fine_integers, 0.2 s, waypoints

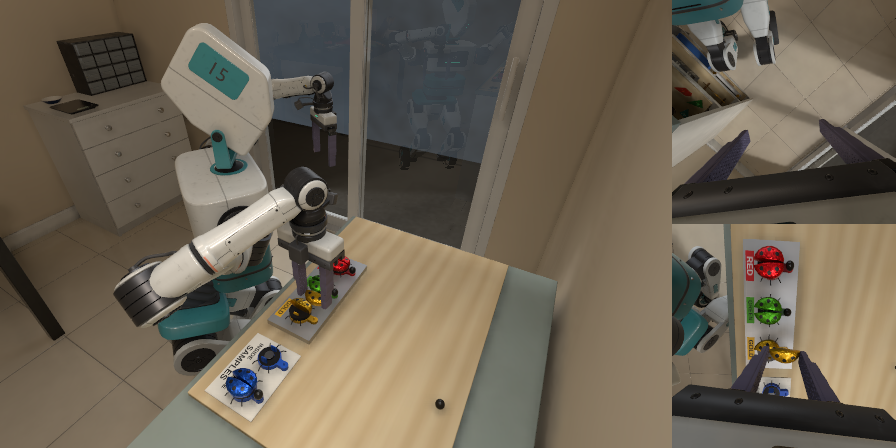R 138 -438 97, 1 -1 -100, 48 -88 1, 55. L 440 201 89, 0 0 -100, 0 100 0, 128. Base. Camera -49 -956 672, 34 74 -58, 91 -42 -1
13784,-43841,9683,30321,7747,132,5493,43977,20052,8910,-1,-31400,18,12800,0,0,0

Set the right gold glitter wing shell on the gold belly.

10373,-42358,8864,30074,8969,-20,4504,43987,20051,8875,-1,-31414,2,12800,0,4,-3
